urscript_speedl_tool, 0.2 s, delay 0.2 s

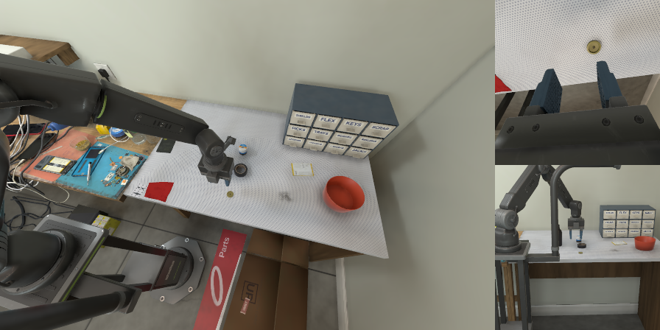R -94 506 271, 0 100 0, 97 0 -23, 48. Camera 1373, 0 84 54, 100 0 0

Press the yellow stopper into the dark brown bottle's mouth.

speedl(in_tool([-0.012, 0.036, 0.084, 0.00, 0.00, 0.00]), a=5)
rq_move(124)
